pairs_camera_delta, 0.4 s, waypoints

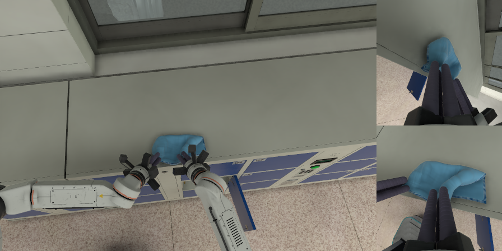R -24 121 1134, -40 -33 86, 55 -83 -6, 9. L -124 125 1133, 33 -37 87, 27 -85 -46, 9. Camera 2153, 0 -37 -93

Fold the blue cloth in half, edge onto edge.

R: position x=+0 y=-43 z=-43 rotation rx=+0.4 ry=+1.2 rz=+2.5 grip=-5 | L: position x=-10 y=-37 z=-43 rotation rx=+0.6 ry=-2.7 rz=-4.8 grip=-9
